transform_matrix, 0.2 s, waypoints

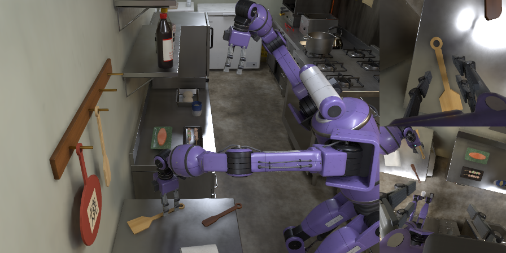R 465 -255 581, 20 1 -98, 0 -100 -1, 128. L 744 24 50, 0 0 -100, -52 86 0, 59. Camera 643 1163 1132, 0 -86 -51, -100 0 -1
right matrix: 0.980 0.001 0.200 0.465 0.000 -1.000 0.007 -0.255 0.200 -0.007 -0.980 0.581; gripper: 0.128
left matrix: -0.856 -0.518 -0.001 0.744 -0.518 0.856 -0.002 0.024 0.001 -0.001 -1.000 0.050; gripper: 0.059

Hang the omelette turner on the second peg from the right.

right matrix: 0.980 0.001 0.200 0.465 0.000 -1.000 0.006 -0.255 0.200 -0.006 -0.980 0.581
left matrix: -0.855 -0.518 -0.001 0.744 -0.518 0.855 -0.002 0.024 0.002 -0.002 -1.000 0.048
